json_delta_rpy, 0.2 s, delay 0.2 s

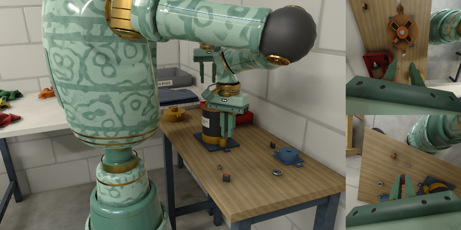R 307 -208 912, 0 -1 -100, -54 84 -1, 11. L 380 72 1010, 0 0 -100, -94 33 0, 33. Base. Camera -77 -857 1243, 29 89 -34, 94 -33 -4

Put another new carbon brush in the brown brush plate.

{"right": {"position": {"x": 10.5, "y": 39.8, "z": 29.1}, "rotation": {"roll": 0.1, "pitch": 0.4, "yaw": 2.3}, "grip": 0.00}, "left": {"position": {"x": -10.6, "y": 36.0, "z": -19.3}, "rotation": {"roll": 0.2, "pitch": 0.1, "yaw": 17.0}, "grip": 0.37}}
